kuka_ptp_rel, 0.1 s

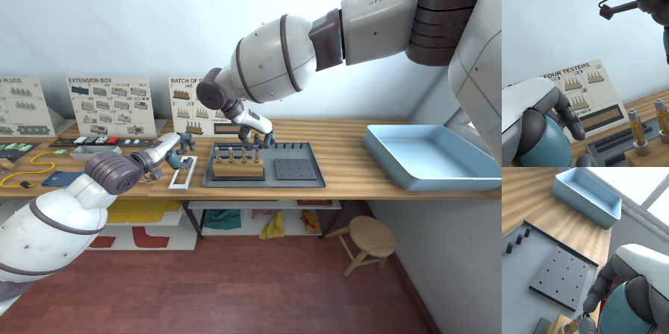R joints 142 12 -120 92 101 -101 165, 715 -24 153, 0 -1 -100, -5 -100 1, 1, tips 24 42 133, 27 71 135, 9 56 79. L joints 42 51 -14 128 33 -45 43, 703 217 134, 45 -39 -80, -85 7 -51, 10, tips 24 -36 133, 26 -80 135, 9 -54 93. Torso joints 392. Base. Head 0 45. Camera 232 0 544, 71 0 -71, 0 -100 0

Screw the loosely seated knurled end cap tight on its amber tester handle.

R: PTP_REL {A1 0.47, A2 0.77, A3 -0.01, A4 2.27, A5 -3.37, A6 1.46, A7 -4.37}
R: GRIP(5.3)
R: SET_thumb({thumb_x 0.0, thumb_y -1.3, thumb_z 0.0})
R: SET_index({index_x -1.0, index_y 2.4, index_z 0.2})
R: SET_middle({middle_x 0.0, middle_y 0.0, middle_z 1.1})
L: GRIP(10.7)
